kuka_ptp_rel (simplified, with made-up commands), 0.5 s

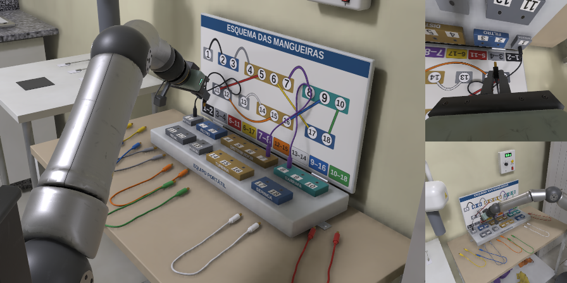R joints 8 52 9 60 -56 35 65, 847 -137 166, 62 -43 -66, 55 83 -2, 11. Torso joints 457. Base. Camera -427 -232 639, 90 5 -43, 6 -100 1

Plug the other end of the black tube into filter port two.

PTP_REL {A1 -3.31, A2 6.63, A3 -7.06, A4 -4.00, A5 -5.00, A6 -5.64, A7 10.17}
GRIP(0.4)
